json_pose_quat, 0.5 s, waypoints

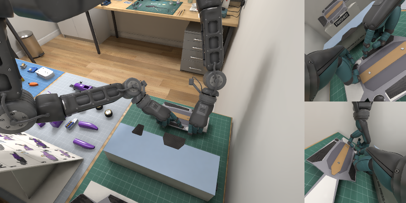R 352 -69 872, 22 -2 -97, 97 -9 22, 0, tips 33 78 95, 29 114 120, 6 40 64, -10 38 58. L 471 -50 876, 1 0 -100, 9 100 1, 11, tips 17 -29 107, 17 -65 107, 6 -43 74, -10 -40 66. Base. Camera 468 -461 1470, -27 62 -74, 92 38 -2
{"right": {"position": [0.352, -0.069, 0.872], "rotation": [0.082, 0.735, 0.669, 0.078], "gripper": 0.000, "thumb": [0.033, 0.078, 0.095], "index": [0.029, 0.114, 0.120], "middle": [0.006, 0.040, 0.064], "ring": [-0.010, 0.038, 0.058]}, "left": {"position": [0.471, -0.050, 0.876], "rotation": [0.007, 0.046, 0.999, 0.003], "gripper": 0.011, "thumb": [0.017, -0.029, 0.107], "index": [0.017, -0.065, 0.107], "middle": [0.006, -0.043, 0.074], "ring": [-0.010, -0.040, 0.066]}, "base": [0.000, 0.000, 0.000]}

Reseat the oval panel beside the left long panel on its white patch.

{"right": {"position": [0.327, -0.069, 0.871], "rotation": [0.080, 0.735, 0.669, 0.075], "thumb": [0.033, 0.078, 0.094], "index": [0.028, 0.105, 0.122]}, "left": {"position": [0.472, -0.050, 0.875], "rotation": [0.007, 0.045, 0.999, 0.002], "gripper": 0.003, "thumb": [0.018, -0.034, 0.106], "index": [0.019, -0.059, 0.108], "ring": [-0.010, -0.041, 0.065]}}
